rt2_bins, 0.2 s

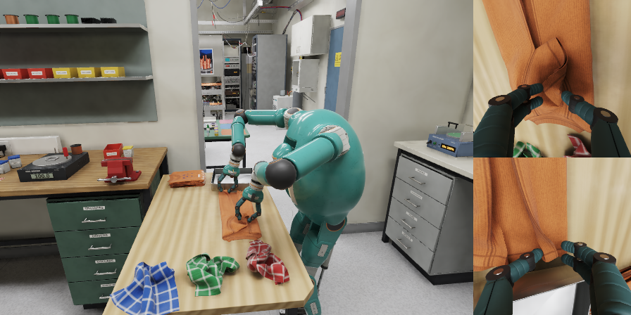R 418 -158 35, 32 -1 -95, 95 -1 32, 28, tips 0 -23 145, 12 22 146, -12 22 147. L 351 154 43, 32 -1 -95, -92 23 -31, 27, tips 0 23 146, 12 -22 146, -12 -22 147. Base. Camera 481 1177 668, -9 -94 -32, -99 10 -2

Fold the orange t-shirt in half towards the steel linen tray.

0 130 127 129 128 146 128 199 128 128 128 128 128 128 128 128 128 135 128 130 127 146 132 199 128 128 128 128 128 128 128 128 128 128 128 128
